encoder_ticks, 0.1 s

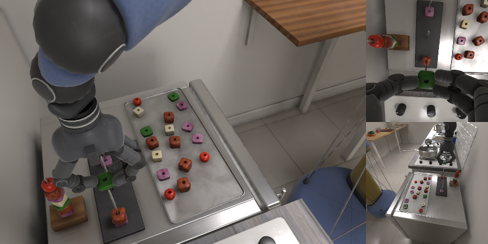R joints 101 -6 -127 37 -74 36 -48, 1027 29 1050, 0 0 -100, -100 -5 0, 25, tips 0 -26 158, 15 22 160, -15 21 160. Torso joints 777. Camera 971 361 1548, -20 -64 -74, -95 31 -1
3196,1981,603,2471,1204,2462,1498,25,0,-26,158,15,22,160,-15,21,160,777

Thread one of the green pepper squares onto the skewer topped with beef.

3181,1986,607,2476,1217,2446,1506,10,0,-23,157,15,19,159,-15,18,159,777
